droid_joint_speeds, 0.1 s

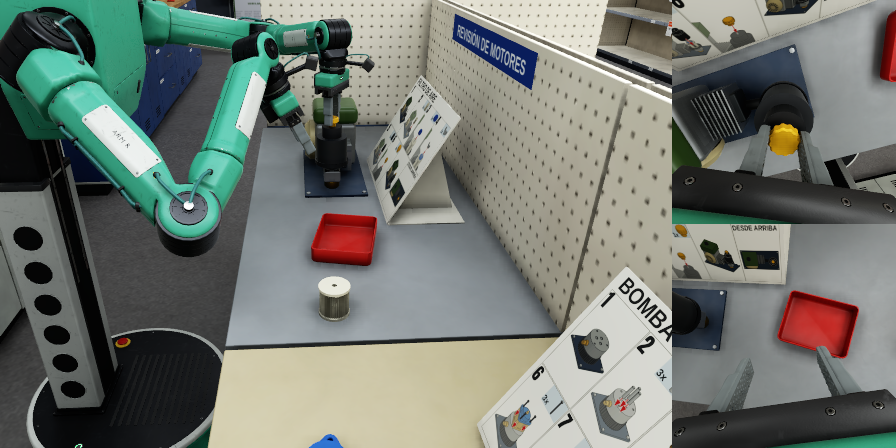R joints 47 31 -43 127 -135 109 49, 533 -134 229, 43 12 -89, 24 -97 -1, 72. L joints 75 30 -72 95 -102 101 34, 608 120 200, -1 0 -100, -47 -88 1, 32. Torso joints 733. Base. Camera 526 -1236 614, 6 88 -47, 100 -7 1

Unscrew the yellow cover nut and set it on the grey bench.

[0.01, 0.00, 0.00, 0.00, 0.01, 0.01, 0.00, 0.35, 0.02, 0.01, -0.01, 0.01, 0.02, -0.03, 1.91, 0.80, -0.005, 0.000, 0.000, 0.00]
